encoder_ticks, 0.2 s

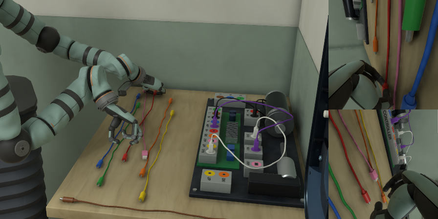R joints 8 5 -26 112 10 -137 81, 371 -224 883, -22 -44 -87, 89 -45 0, 15, tips 14 20 91, 14 59 92, 5 36 62. L joints 44 25 -52 66 11 -63 37, 618 204 843, 35 60 -72, -87 50 0, 3, tips 14 -27 91, 15 -47 93, 6 -38 52. Torso joints 330. Base. Camera 69 -1314 1484, 33 86 -40, 93 -35 1
2144,2105,1753,3320,2167,492,2974,15,14,20,91,14,59,92,5,36,62,2548,2332,1461,2800,2170,1333,2463,3,14,-27,91,15,-47,93,6,-38,52,330,0,0,2048

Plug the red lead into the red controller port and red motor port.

2164,2098,1722,3235,2127,472,2975,15,13,19,91,15,58,92,5,36,62,2548,2332,1461,2798,2168,1335,2465,0,16,-42,83,18,-33,83,6,-38,52,330,0,0,2048
